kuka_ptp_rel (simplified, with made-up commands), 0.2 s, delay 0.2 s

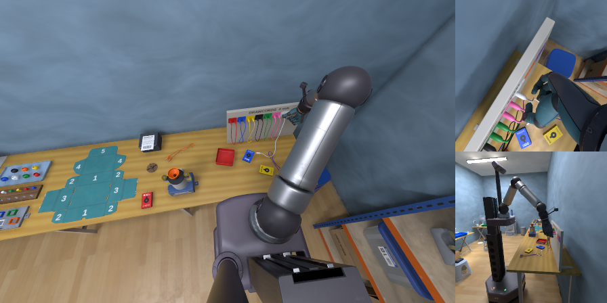R joints 34 49 2 80 12 36 49, 599 -255 232, 24 60 -76, 17 -80 -57, 12, tips 18 28 107, 17 66 107, 7 44 73, -10 40 65, -21 39 57. Torso joints 791. Base. Camera 11 145 901, 51 -5 -86, -10 -99 0

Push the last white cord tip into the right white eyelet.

PTP_REL {A1 2.05, A2 -3.58, A3 -0.65, A4 5.34, A5 0.56, A6 -1.18, A7 -0.16}
GRIP(10.1)
SET_thumb({thumb_x 0.1, thumb_y 1.1, thumb_z -0.6})
